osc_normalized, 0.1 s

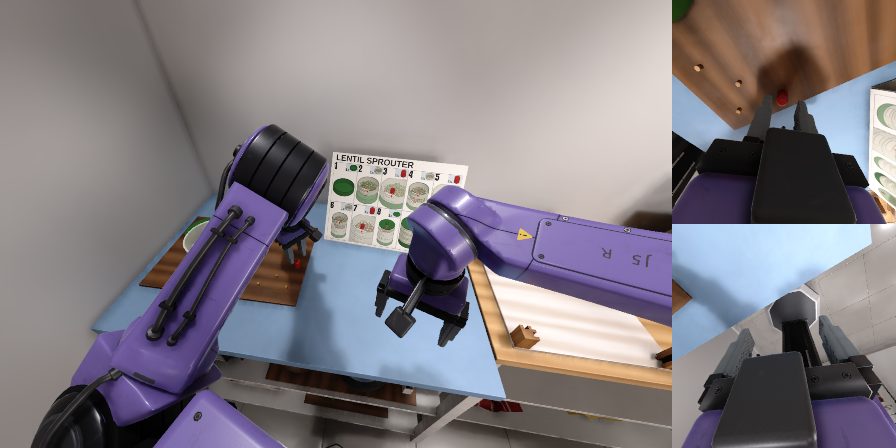R 358 22 239, 0 0 -100, 0 -100 0, 94. L 506 381 61, 0 0 -100, 95 -32 0, 34. Base. Camera 124 39 631, 66 35 -67, 47 -88 0

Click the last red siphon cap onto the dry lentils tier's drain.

[0.000, 0.000, 0.000, 0.000, 0.000, 0.000, -1.00, -0.004, -0.003, -0.044, 0.000, 0.000, 0.000, 0.28, 0.000, 0.000, 0.000]
